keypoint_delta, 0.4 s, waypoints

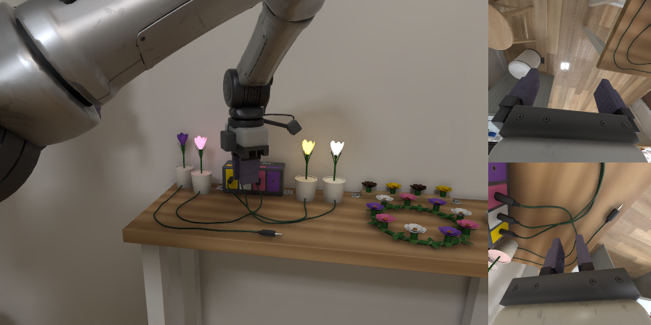R 3 217 661, 0 100 1, 42 1 -91, 22. L -358 100 704, 0 100 0, 98 0 -18, 94. Base. Camera 310, 0 28 96, 100 0 0

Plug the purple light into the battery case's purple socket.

R527508429526500501479499494 L500500500 B500500500
